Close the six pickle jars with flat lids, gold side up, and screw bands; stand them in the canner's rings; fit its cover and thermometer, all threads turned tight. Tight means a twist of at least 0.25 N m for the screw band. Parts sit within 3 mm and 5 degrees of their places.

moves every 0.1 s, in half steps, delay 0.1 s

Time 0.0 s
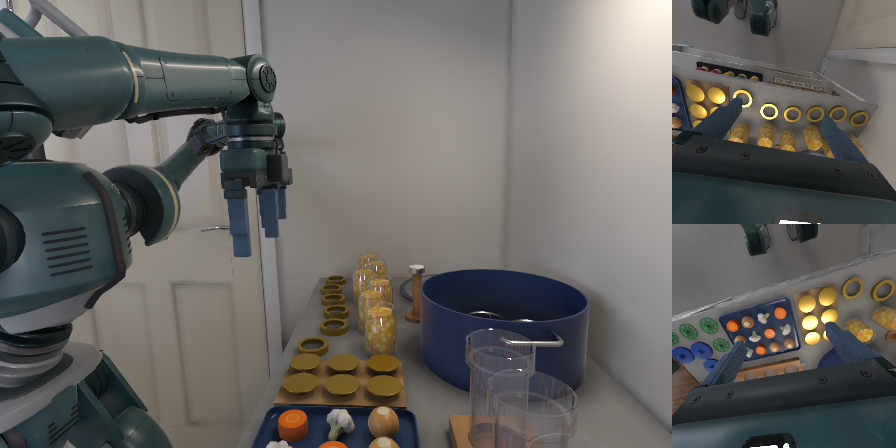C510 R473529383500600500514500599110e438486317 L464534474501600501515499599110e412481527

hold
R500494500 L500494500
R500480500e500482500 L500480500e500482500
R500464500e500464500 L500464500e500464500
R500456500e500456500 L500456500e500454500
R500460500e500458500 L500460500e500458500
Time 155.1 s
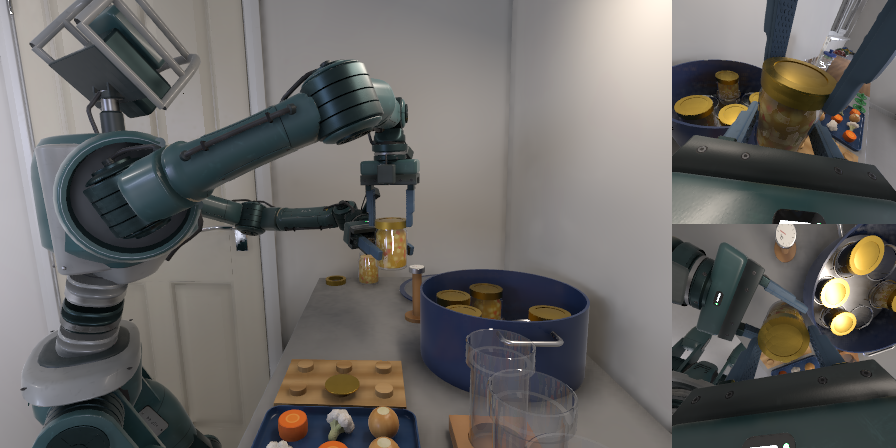C510 R527535445500600500588501452065e503482374 L529547441541524412409500458066e439539523

R498500501499592498500e493484501
R500500500499580498500
R500498500499566498500
R500498500499548498500
R500500500499534498500
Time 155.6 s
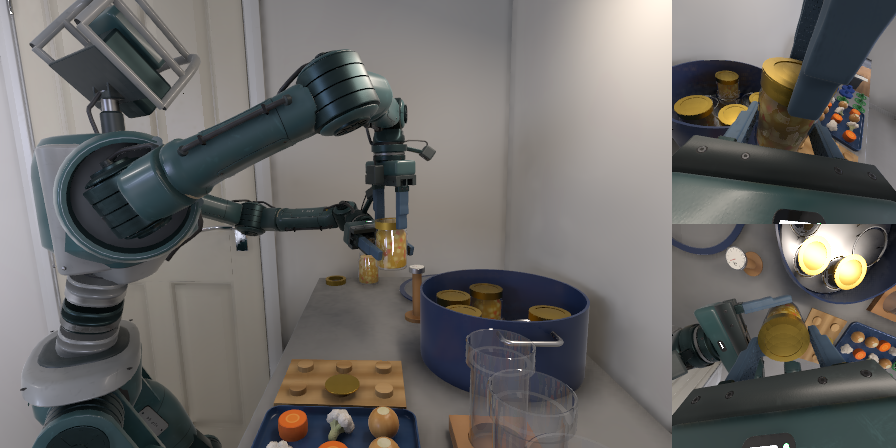C510 R527535445500600500540500408065e502479374 L529547441540524412409500459066e439539523

R500500500500522500500
hold
hold
L500498500
R499500498500504500500
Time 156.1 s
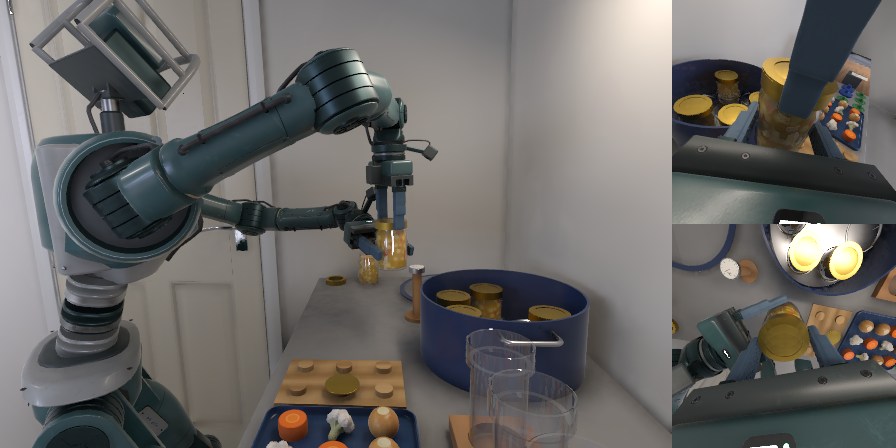C510 R527535445500600500532500405064e502479374 L529547441540524412409500458066e439539523

R499500498500514500500
R500498500500526500500
R500498500500522500500
R500500500500512500500
hold
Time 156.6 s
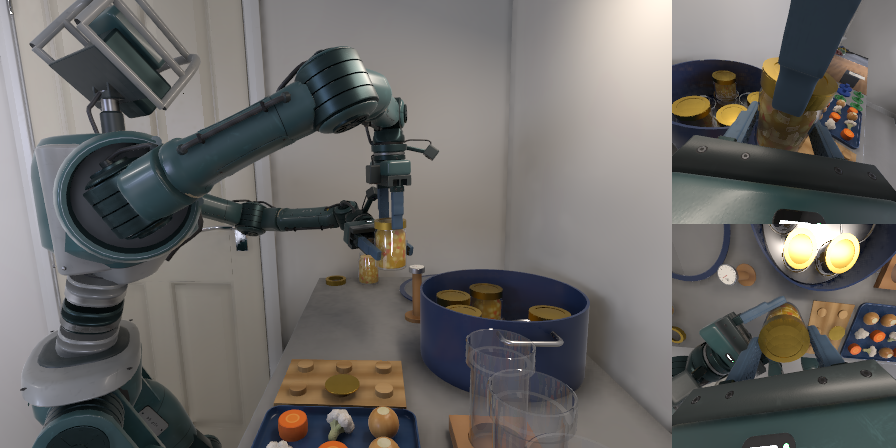C510 R527535445500600500522500402064e502479374 L529547441539524411408500460066e439539523

hold
L504498502500494500524
hold
hold
hold
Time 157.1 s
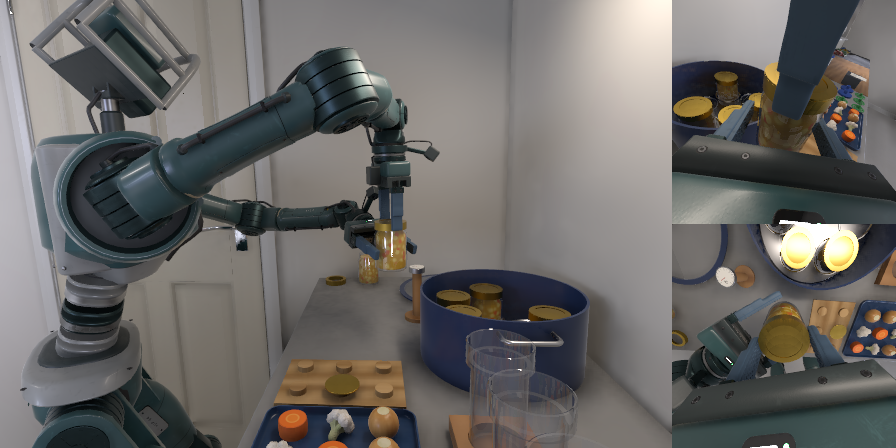C510 R527536445500600500519500402064e502479374 L529547441541524412409500458089e439539523

hold
hold
R506496495500498500500 L494498508
R517496483500496500500 L487494522
R535498467500492500500 L480488544
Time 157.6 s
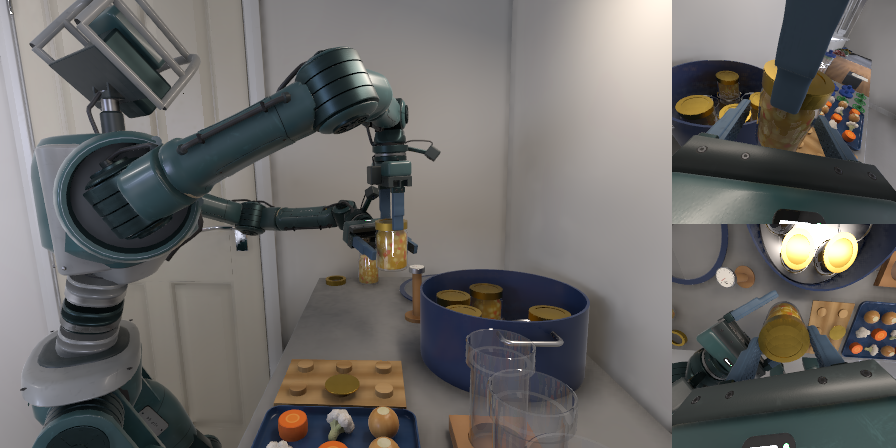C510 R529535443500600500520500402064e502479373 L528546443541524412409500458090e438539525

R554500450500488500500e499508474 L470482563
R568500438500486500500e499510472 L467482566
R573498431500484500500e500514473 L474486552
R574500430500482500500e501516477 L482492531
R576500428500482500500 L493496514
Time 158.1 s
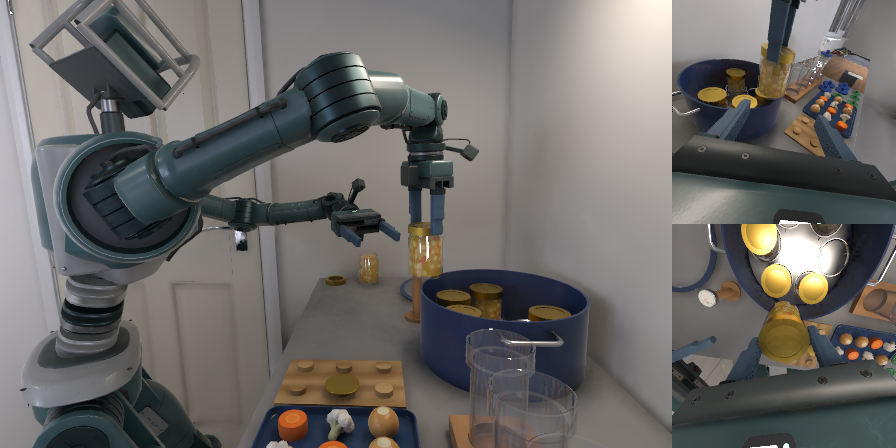C510 R546536427500600500534500406064e502483367 L522543457541524412410500457090e430538536

R574500430499482498500
R574500430499484498500
R574500433502484499500
R571500435502484499500
R559500446500486500500
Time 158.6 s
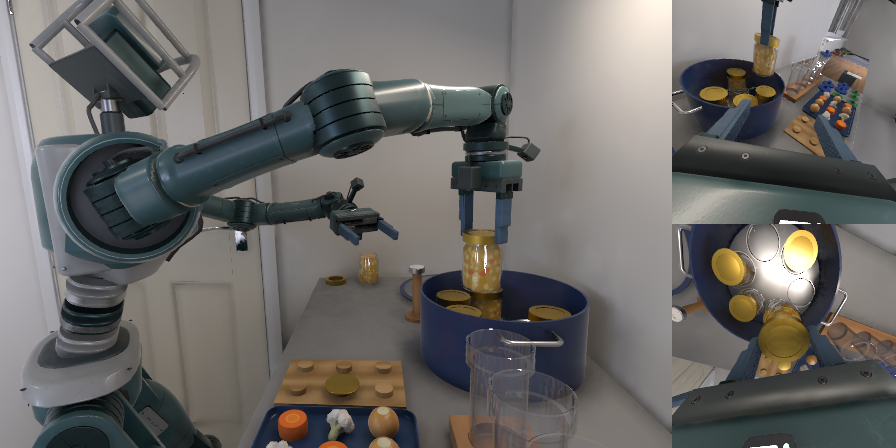C510 R566537409500600501548501412064e504488367 L522543458541524412409500458090e430538536

R542498460499488498500
R524498479499492498500
R509496492
hold
R498496501
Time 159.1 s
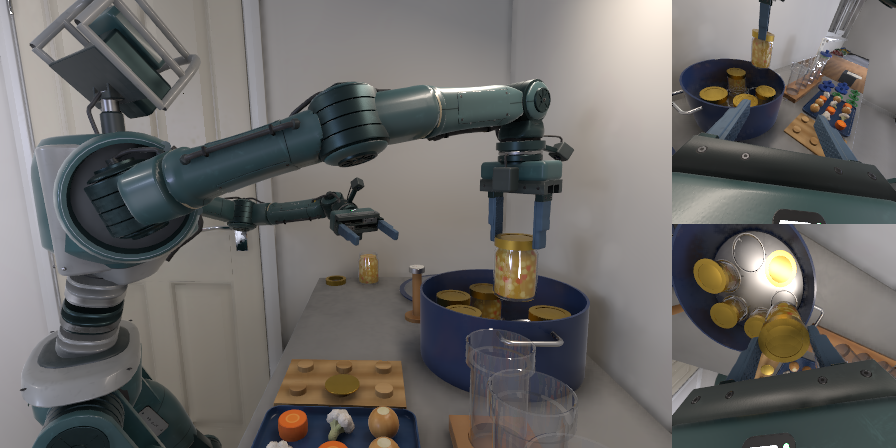C510 R572537403500600500553500415064e505489370 L522543458541524412409500458090e430538536

hold
hold
hold
hold
hold
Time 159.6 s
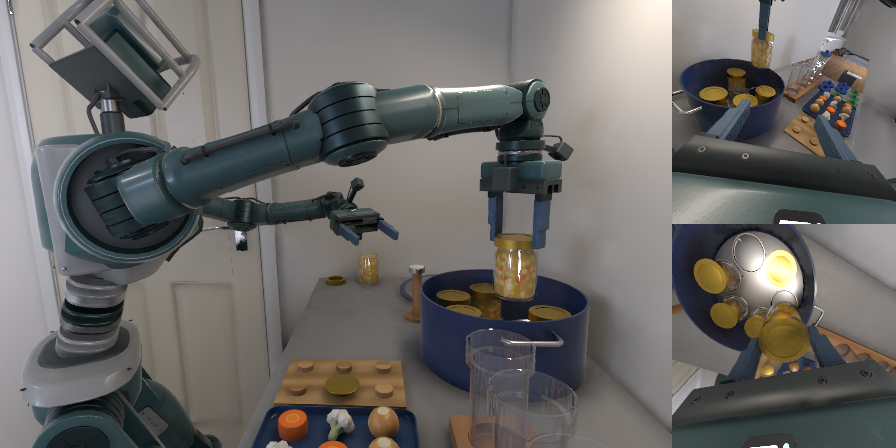C510 R572537403500600500553500415064e505489370 L522543458541524412409500458090e430538536

R500512500
R501532502 L498500501
R500558500
R500572500
R500580500
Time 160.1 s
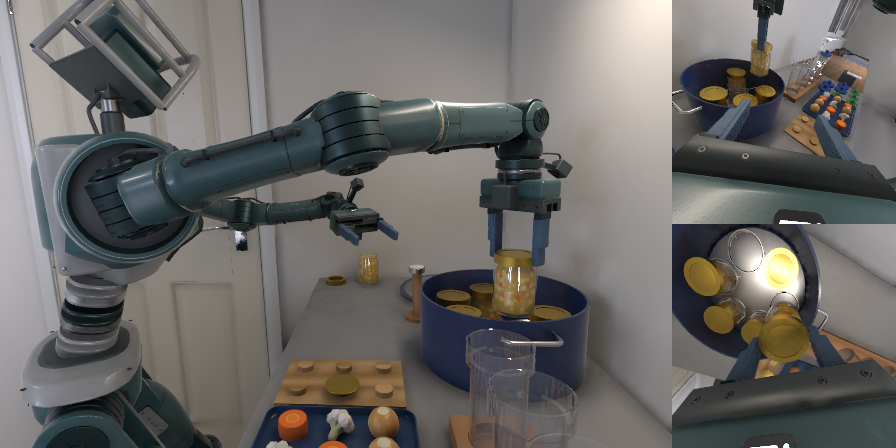C510 R572548403500600500553500415064e506494368 L521543458541524412409500458090e430538536

R500578500
R500566500
R500550500
R498538501e503510503
R498532501
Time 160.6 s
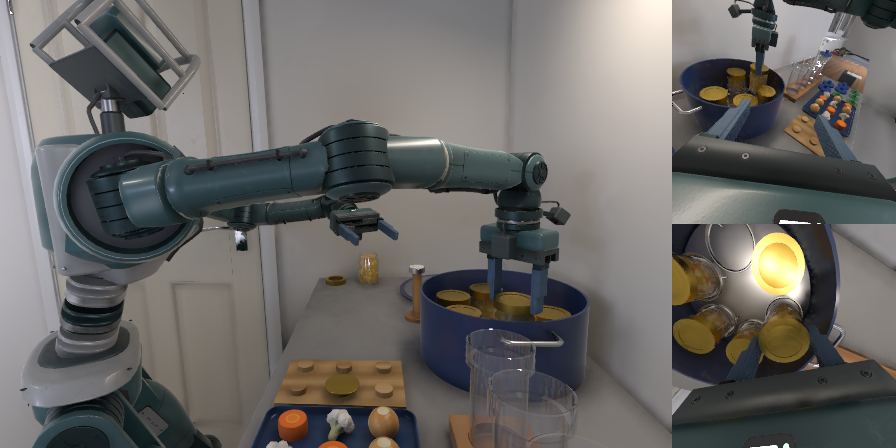C510 R572565403500600500553500415064e507501368 L521543458541524412409500458090e430538536

R500530500
R500532500
R499528498
R500520500
hold
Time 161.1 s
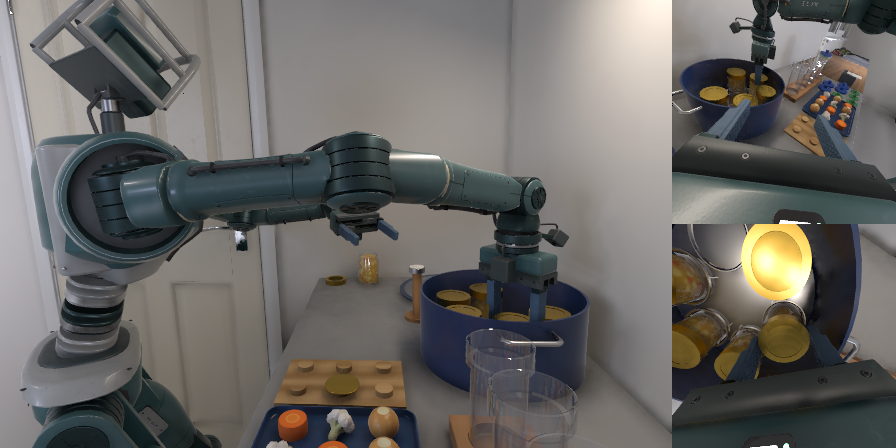C510 R572573403500600500553500415064e507504368 L521543458541524412409500458090e430538536

R498504501
hold
hold
R499502498
R499502498501500502510
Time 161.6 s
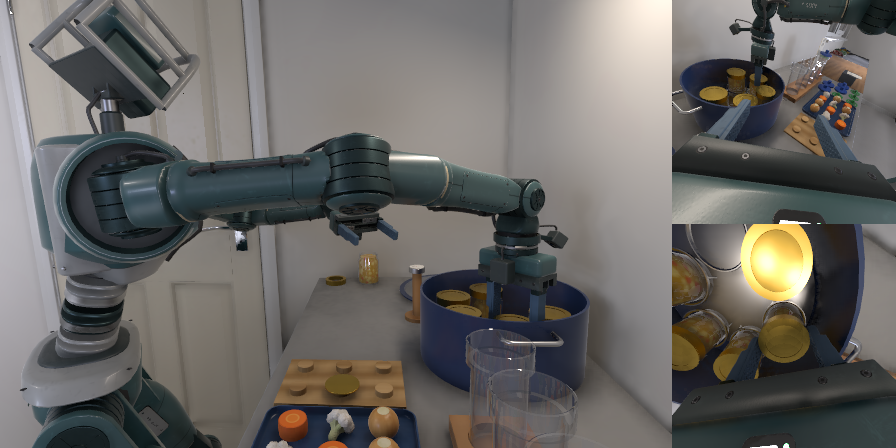C510 R572573403500600499553499415064e507504368 L521543458541524412409500458090e430538536

R500502500501500502509
R500502500
hold
R500496500
R500480500
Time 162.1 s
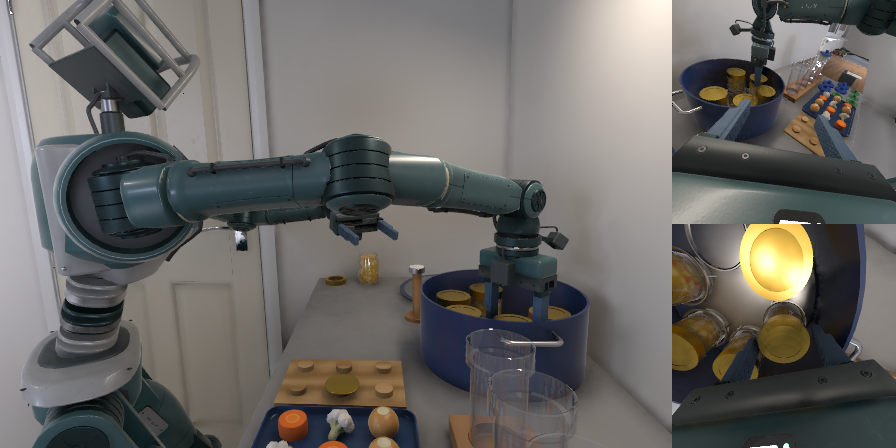C510 R572573403500600500553500415073e507505369 L521543458541524412409500458090e430538536

R497458500
R480432499500492500500
R458418497500482500500
R428440494500470500500
R404476491500462500500
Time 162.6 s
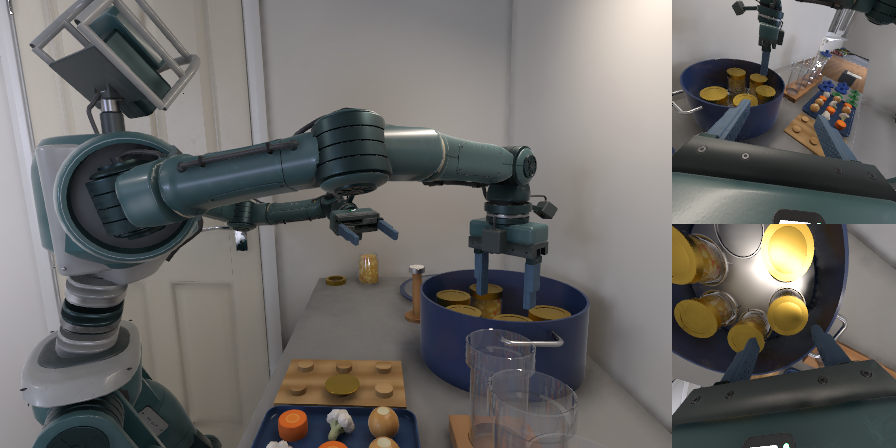C510 R564558403500600500563500422073e503496358 L521543458541524412409500458090e430538536

R390502490500456500500
R380512491500452500500e460496421
R377522491498450501500
R377530491498448501500
R380540491500450503500
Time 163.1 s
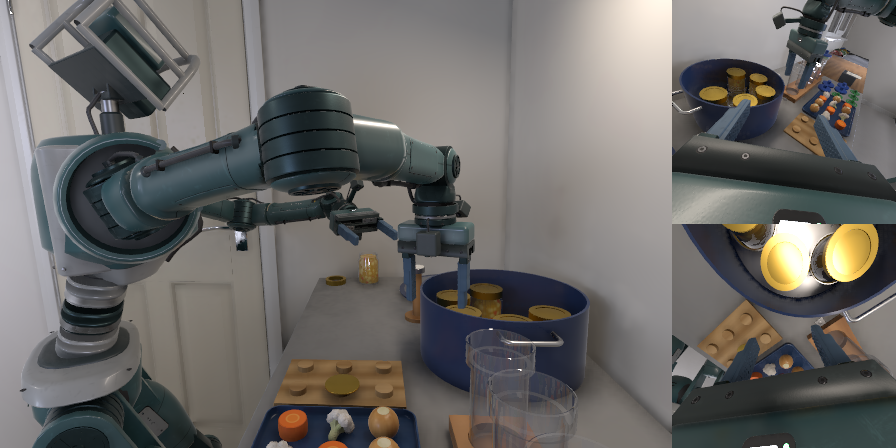C510 R532561400501600500590499456073e493497337 L521543458541524412409500458090e430538536

R381546492500452503500
R384548492498452501500
R389548491500454500500
R408538493501462502500
R435528496500474503500
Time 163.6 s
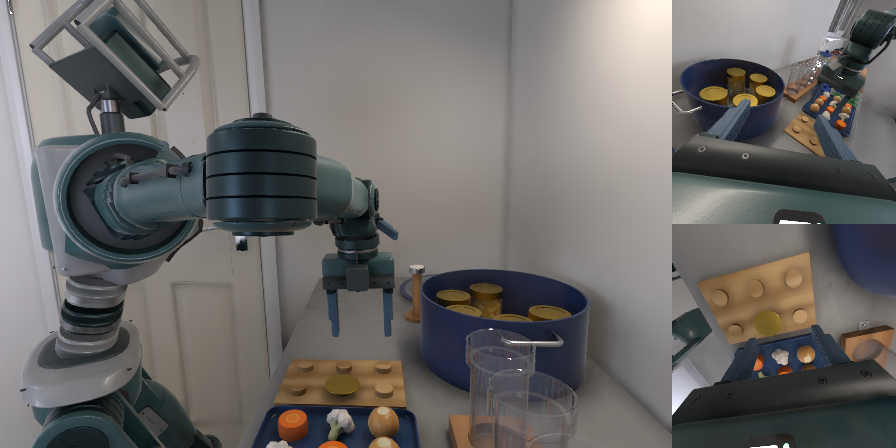C510 R503573398501600500600499497073e485504326 L521543458541524412409500458090e430538536

R466516498500486503500 L500500500
R486506499
hold
hold
hold
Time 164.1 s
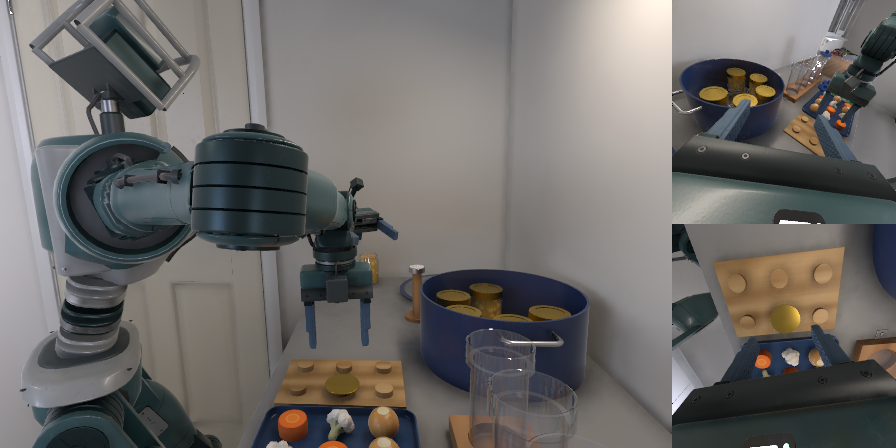C510 R498575398500600500600500503073e484505326 L521543458541524412409500458090e430538536

hold
R502520499e504496505
R502542499499500498500
R503562500
R503572500
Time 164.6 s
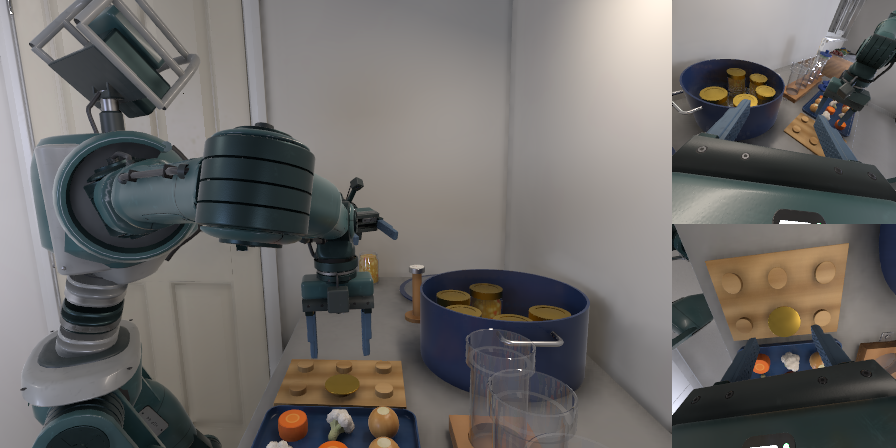C510 R499582398500600500600500503073e486505327 L521543458541524412409500458090e430538536

R503566500e513524512
R500550500
R500526500
hold
hold
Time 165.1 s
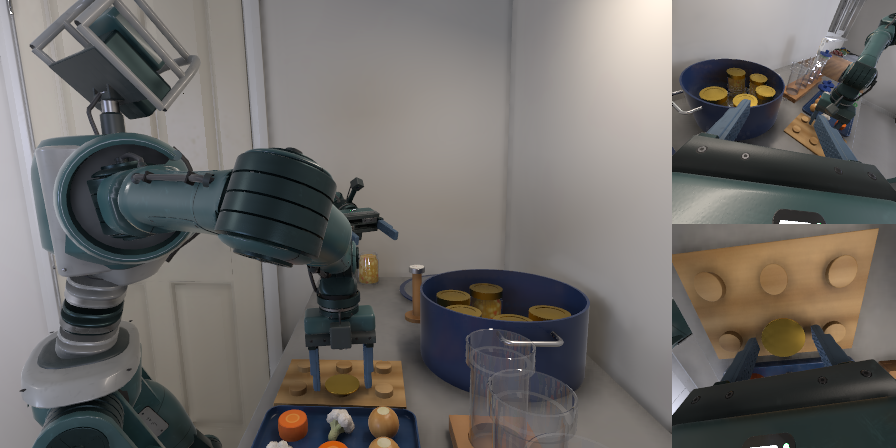C510 R499593398500600500600500503073e488509330 L521543458541524412409500458090e430538536

R500500500500500500475
hold
hold
hold
hold
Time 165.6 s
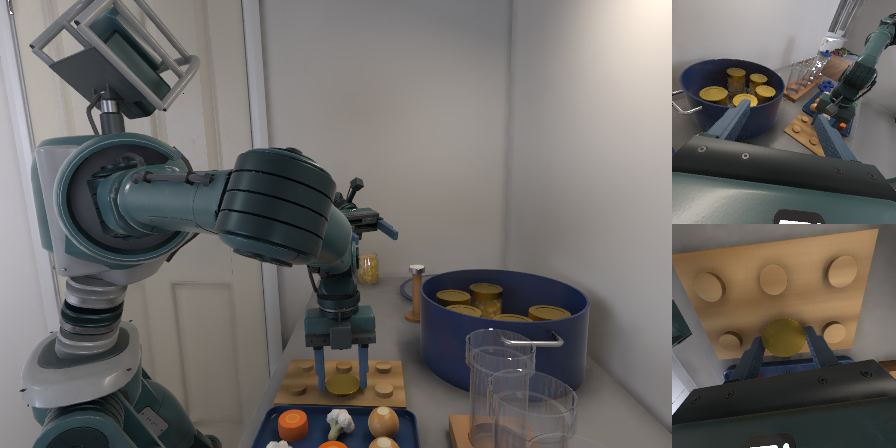C510 R499593398500600500600500503056e488509330 L521543458541524412409500458090e430538536

hold
R500498500500500500491
hold
R500500500
hold
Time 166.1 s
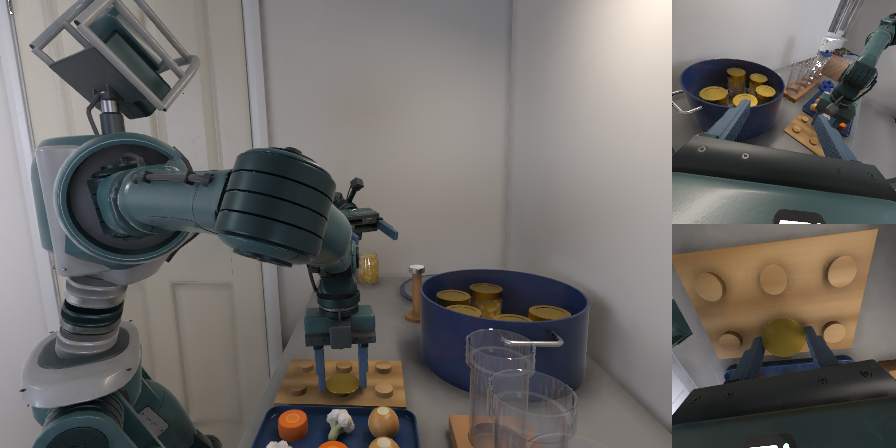C510 R499593398500600500600500503056e488509330 L521543458541524412409500458090e430538536

hold
hold
hold
R503482500500498500500 L494502500518500508500
R510460502500496500500 L484506500537502518500
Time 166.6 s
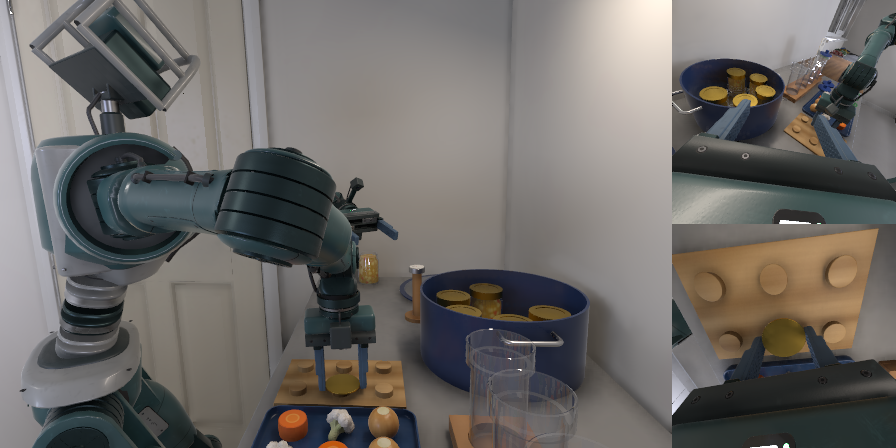C510 R499592398500600500600500503056e488509329 L521543458540529413409500458090e430535537

R529438506500492500500 L476508503558502526500e527374513
R552424510500488500500 L470514505570502534500
R571418515500484500500 L468512512578500538500
R580420515500482500500 L466512516581500538500
R585422516500480500500 L466506519581500538500
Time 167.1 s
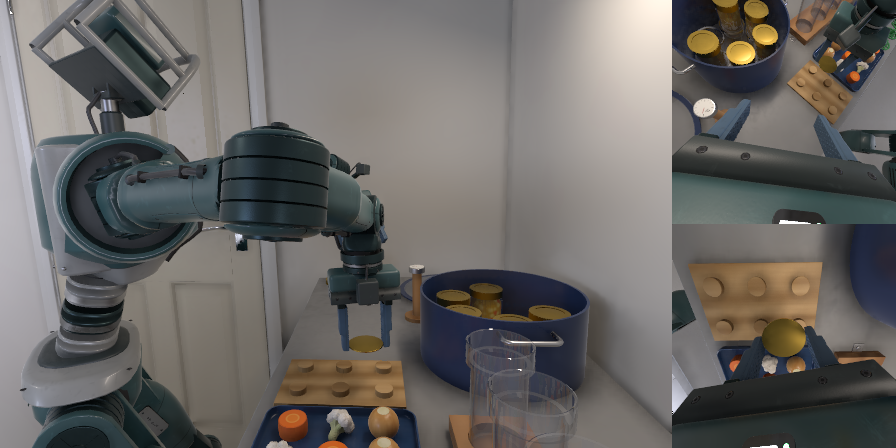C510 R514573401500600500599500515056e489503331 L513546460523584451409500458090e440502532

R590426517500478500500 L468504518577500536500
R597438519500476500500e530470546 L472500514566500530500
R602452519500476500500e533470556 L478498511550500523500
R609470521500474500500 L487498506526502512500
R610486523500474500500
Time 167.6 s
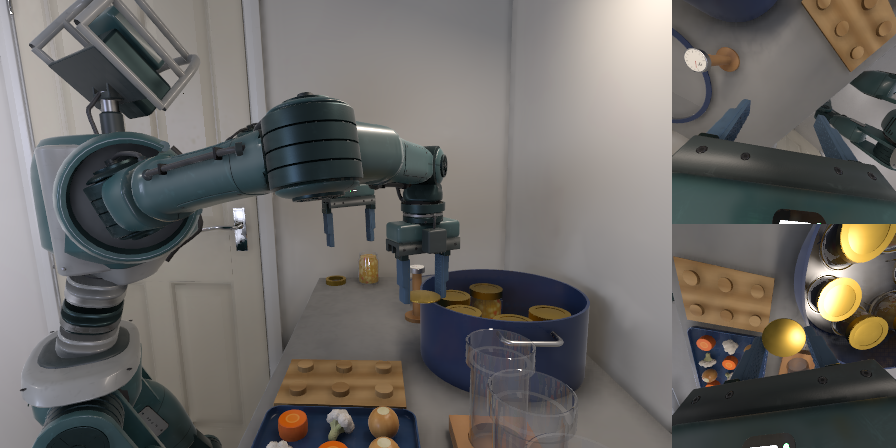C510 R540558405499600500593501536056e497496344 L507545463501600500409501458090e448487511

R610498523500474497500 L498502501501500502500
R603504521500474497500 L500502500
R581506514500480497500
R553506509502488499500
R527502503500494500500
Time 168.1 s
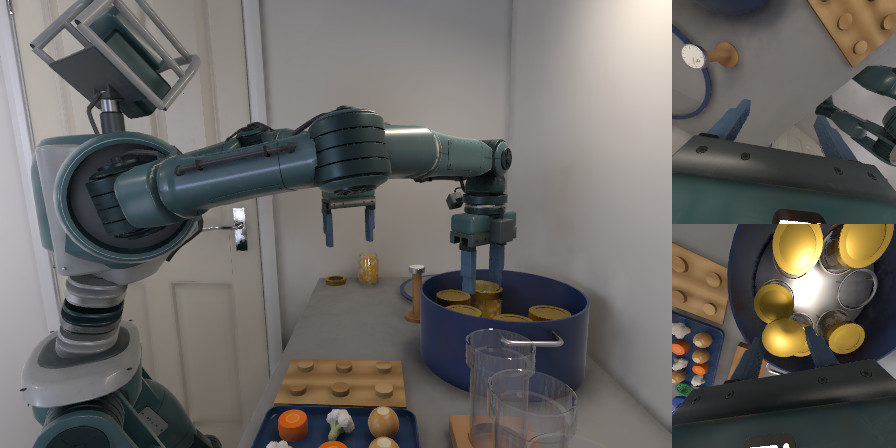C510 R564558410500600501585500553056e505498363 L507546464500600501409500458090e448487511

R508502501499498498500
hold
hold
B500500501
B501500506
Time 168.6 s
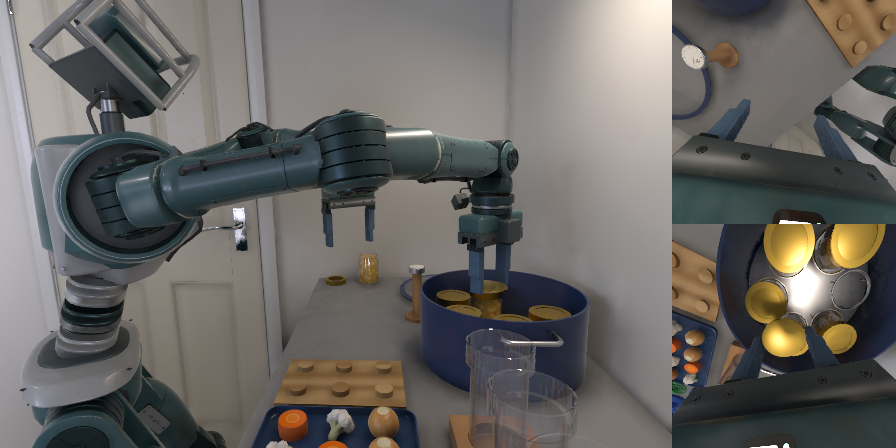C510 R565558410500600500584500554056e506498364 L507546463500600500409500458090e448487511

B502501516
B503502529
B503503541
B504503551
B505503560
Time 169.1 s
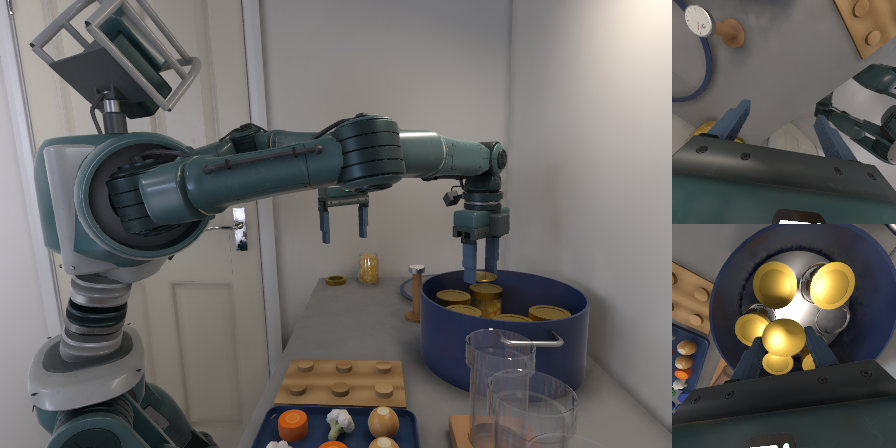C510 R566558432500600500577500564056e513498379 L502546478500600500415500447090e439487519

B506504567
B507504573
B507505577
B507505579
B507505579
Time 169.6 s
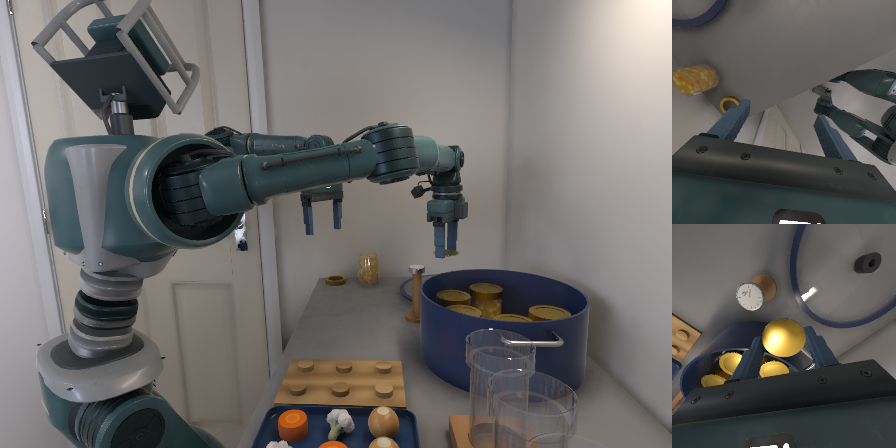C510 R560558482500600500557500582056e523498417 L487546509500600500432500426090e414487531

B507504577
B507504573
B506504568
B505504561
B505503552
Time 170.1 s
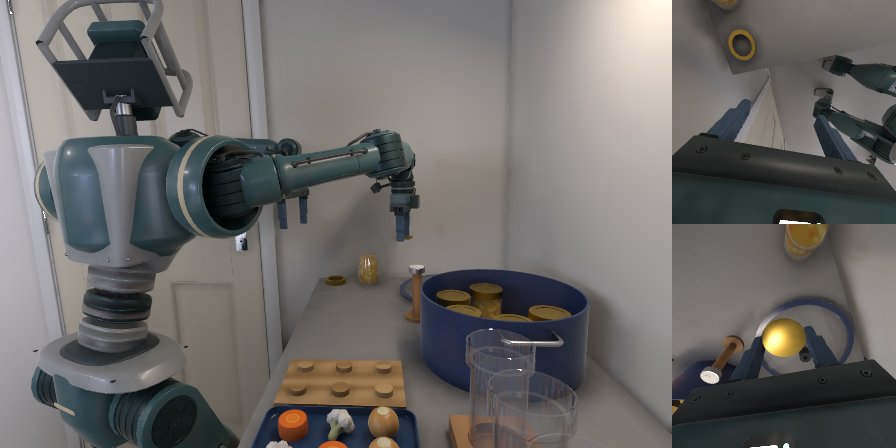C510 R542558528500600500534500594056e523498455 L464546535500600500454500411090e388487537

B504503542
B503502531
B502501519
hold
hold
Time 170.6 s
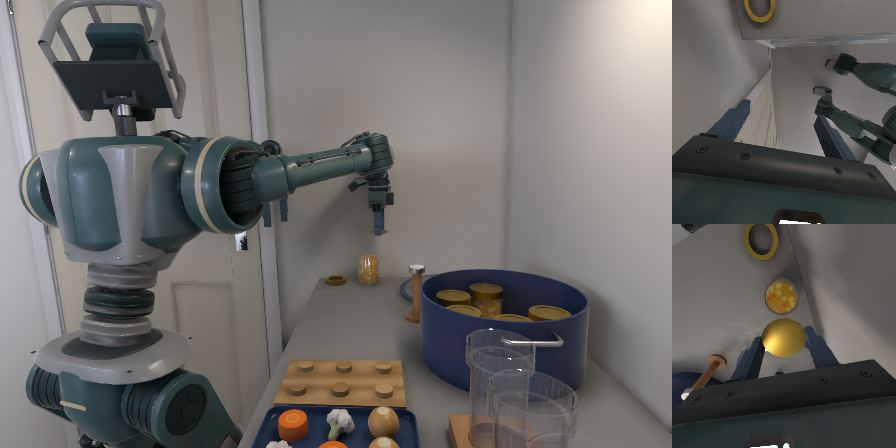C510 R532558544500600500524500597056e521498470 L453546543500600500463500407090e378487537

hold
hold
hold
hold
R498502501
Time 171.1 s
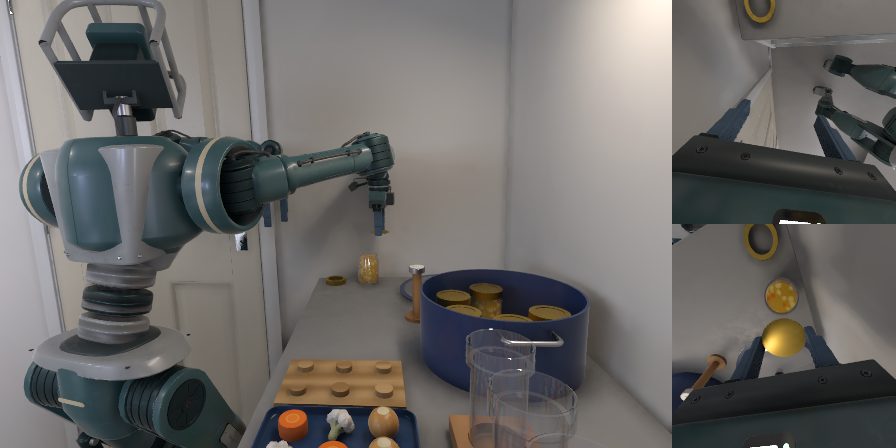C510 R532558543500600500524500597056e521498469 L453546542500600500463500407090e378487537

R490512504
R478526508
R467542513
R461550516
R468550512
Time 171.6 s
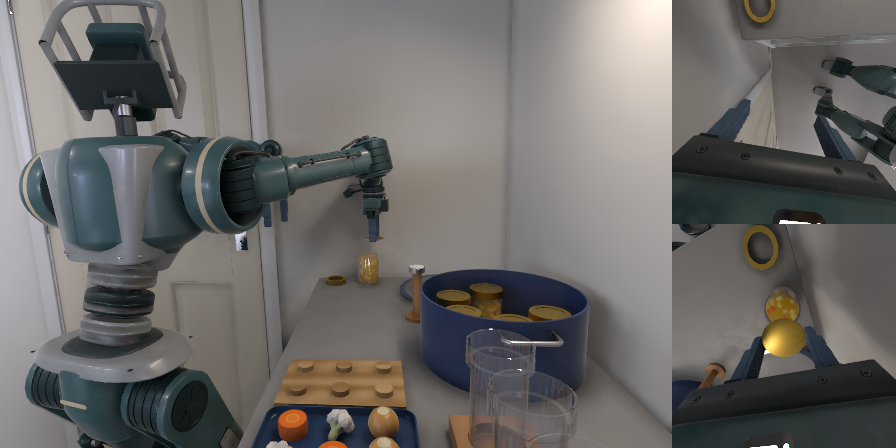C510 R526566546500600500524500597056e520501472 L453546542500600500463500407090e378487537

R480542507
R490534504
R497524503
R501512502
hold
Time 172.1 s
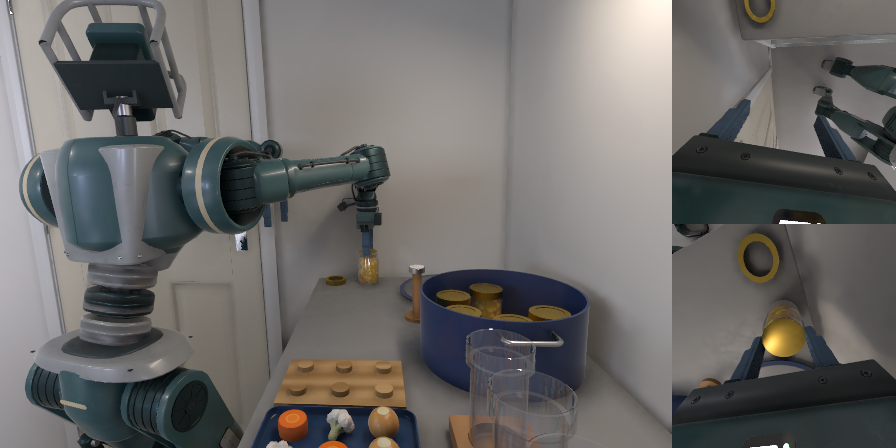C510 R523574547500600500524500597056e519505473 L453546542500600500463500407090e378487537

hold
hold
hold
R502500499
hold
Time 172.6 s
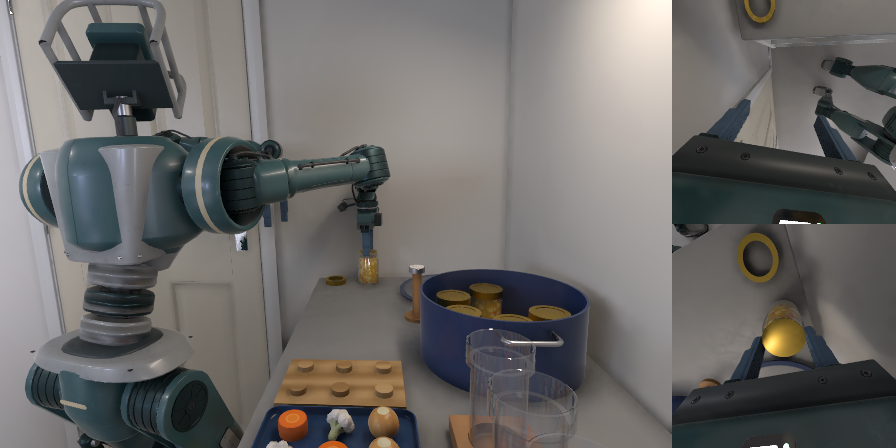C510 R523574547500600500524500597056e519505473 L453546542500600500463500407090e378487537

hold
hold
R500500500500500500512
hold
hold
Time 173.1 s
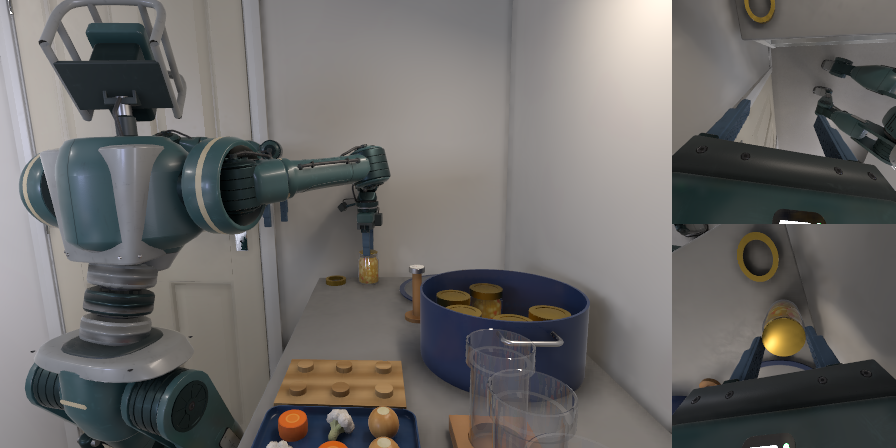C510 R523574547500600500524500597067e519505473 L453546542500600500463500407090e378487537

hold
R497492500
R494476500500498500500
R473468502500486500500
R439472506500468500500
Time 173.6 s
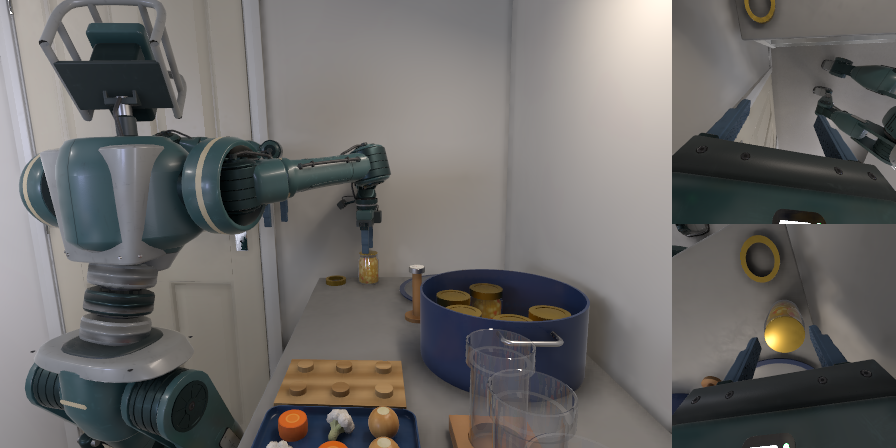C510 R521570547500600500520500598068e519503473 L454546542500600500463500407090e378487537

R413486507500456500512
R403502508500452500500
R415512506500458500500
R437512504500470500500e488496516
R463506503500482500500
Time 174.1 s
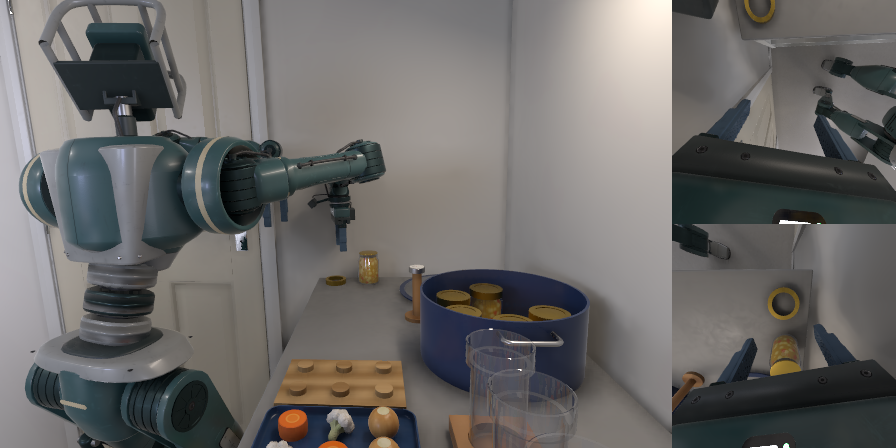C510 R499570549500600500483500599080e516502477 L453546542500600500463500407090e378487537

hold
hold
hold
hold
R500518500
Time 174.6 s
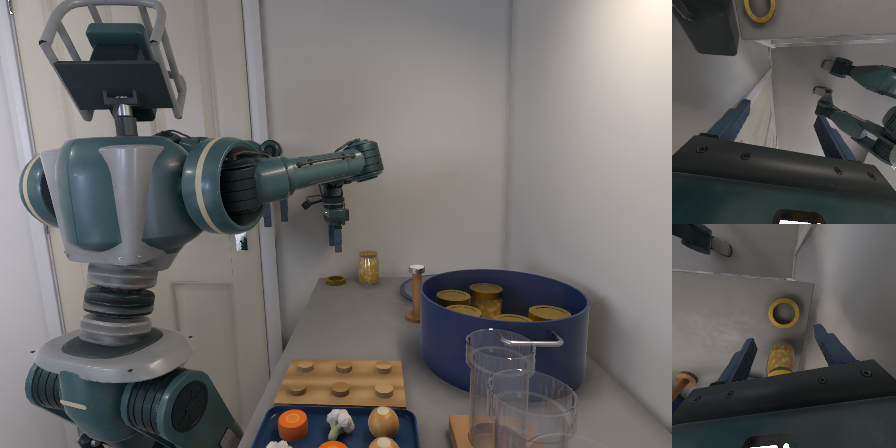C510 R497570549500600500480500598080e516501477 L453546542500600500463500407090e378487537

R500540500
R498562501498500501500
R498574501
R497580500
R497578500
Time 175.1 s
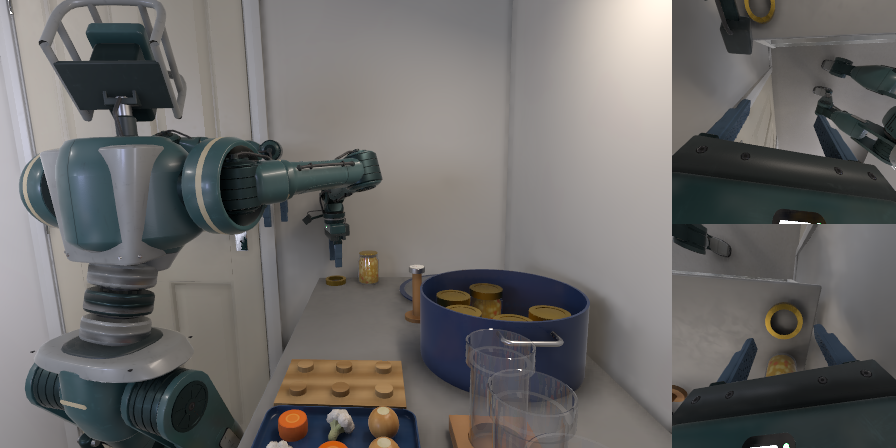C510 R497586549500600499480500598080e515509480 L453546542500600500463500407090e378487537

R497566500
R500548500
R500526500
hold
hold
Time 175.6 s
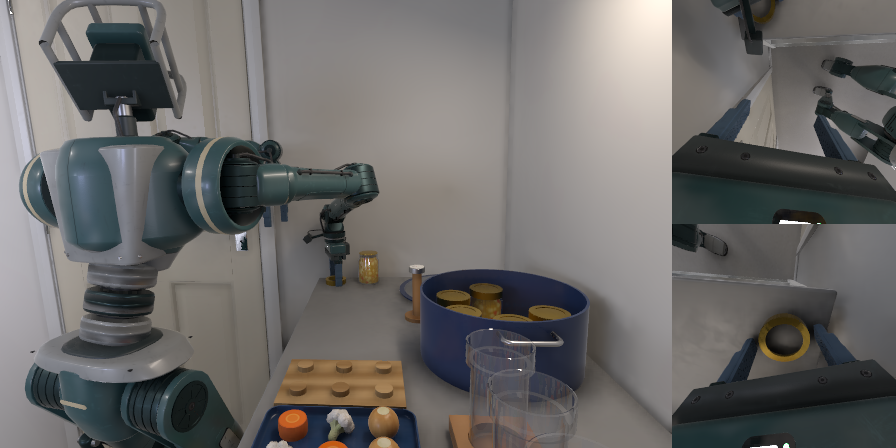C510 R497597549500600500480500598080e513515481 L453546542500600500463500407090e378487537

R501498502500500500476
hold
R500500500
hold
hold
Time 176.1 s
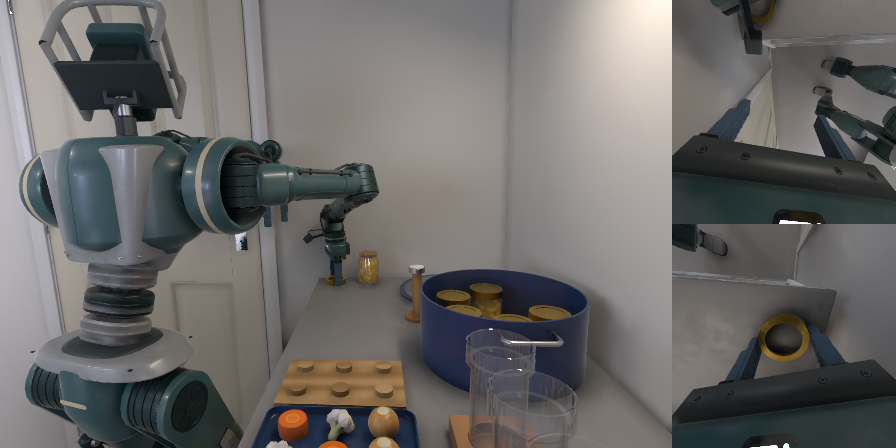C510 R497597549500600500480500598065e513515481 L453546542500600500463500407090e378487537

hold
R500480500 L505498496493500483510
R500456500 L509494492485500462500
R498422501 L511490491477500440500
R500400500500498500500e509444486 L514486485469500426500
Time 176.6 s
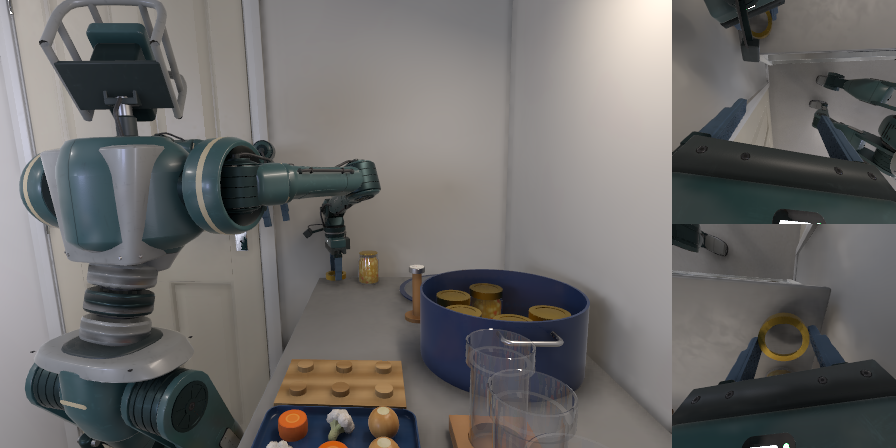C510 R497588549500600500480500598065e515511480 L455545541524597491463501407100e366491543

R514388498500484500500 L515480484466500418500
R531390496500466500500 L514476485466498416500
R556410494500442500500 L514474488467498417500
R577432494500422500500 L511472491467500420500
R585446494500412500500 L508476493473500433500
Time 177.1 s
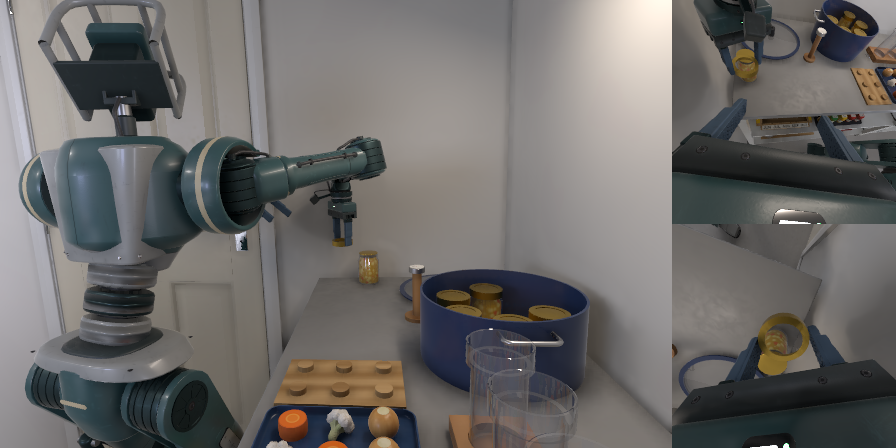C510 R508563548500600500443499582065e518500474 L459539537582548467463500407100e339521546

R583452494500414500500 L503484497481498451500
R566462493499430498500 L503490497489498472500
R547474496499448498500
R526486499500472497500
R508496501502490499500
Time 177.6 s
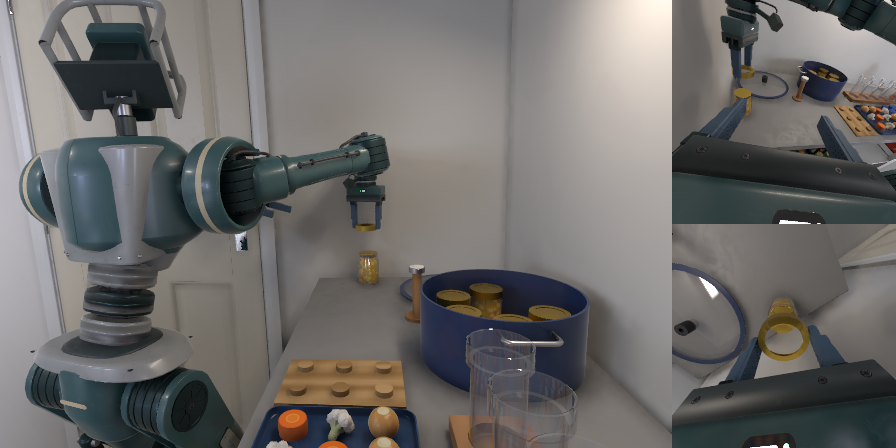C510 R523554547500600500408500540065e519498472 L459536537590524465464500407100e336534543

hold
hold
hold
hold
R497516497
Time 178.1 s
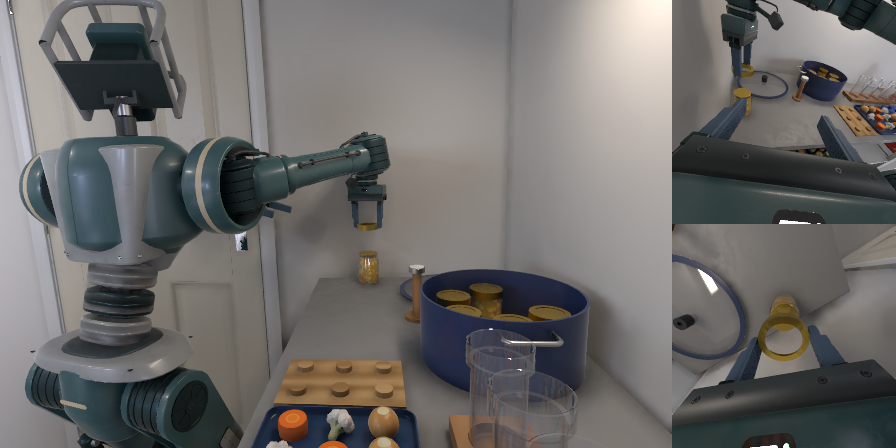C510 R523554547500600500408500540065e519498472 L459536537590524465463500407100e336534543

R496534495
R495554494
R495566494
R496562495e503518500
R497550497
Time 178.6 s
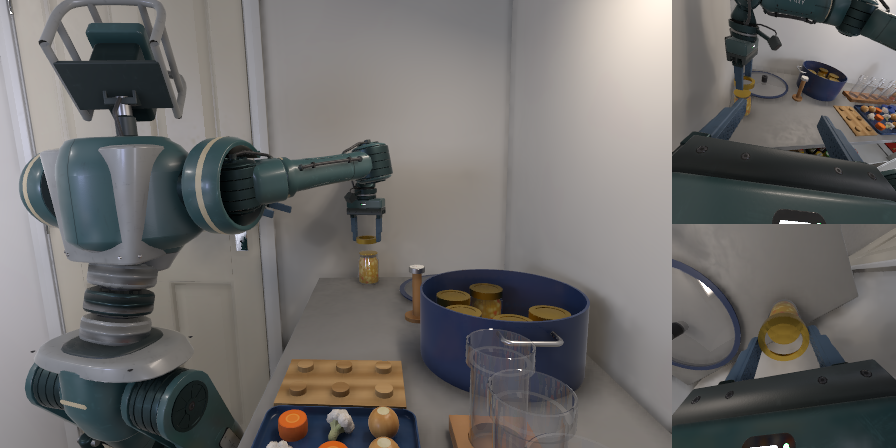C510 R522567545500600500408500540065e520503471 L459536537590524465463500407100e336534543

R497538500
R499532498
R500524500
R500520500
R500520500
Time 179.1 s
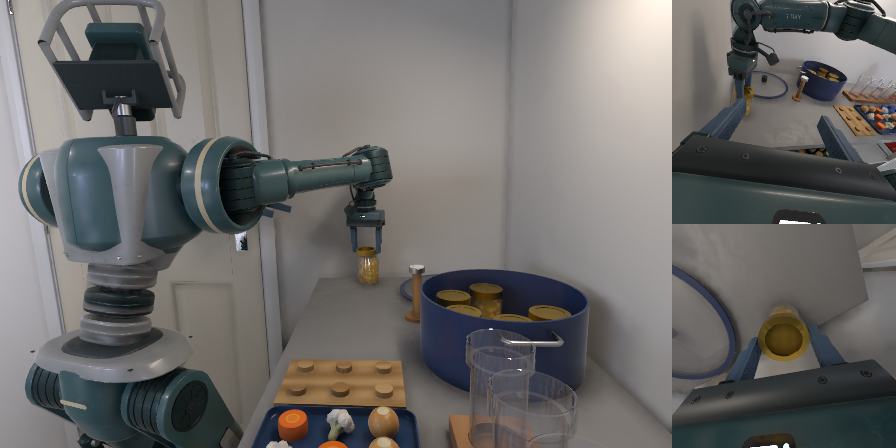C510 R522573545501600501408501540065e520506471 L459536537590524465463500407100e336534543

L501502502
hold
hold
R502512499500516503500
R502512499500536503500
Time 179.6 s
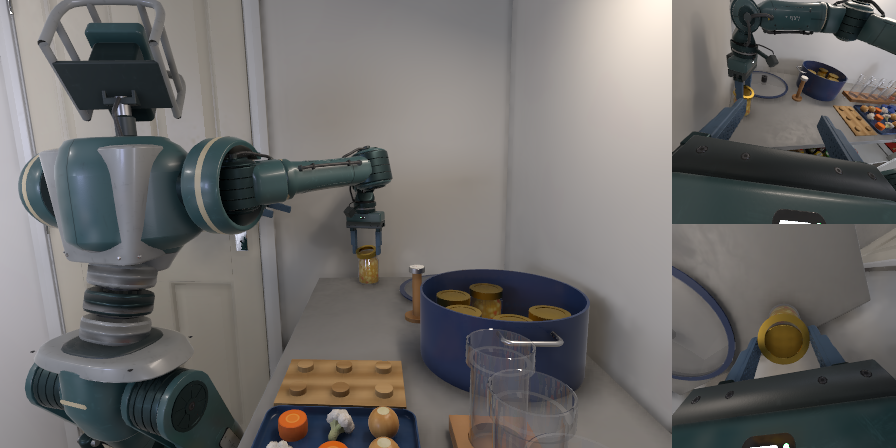C510 R522574546501600501410501543065e520506471 L459536537590524465463500407100e336534543

R500512497500560503500
R500508497498578501500
R500508497498596501500
R503506497498610501500
R502508496498616501500e498492501
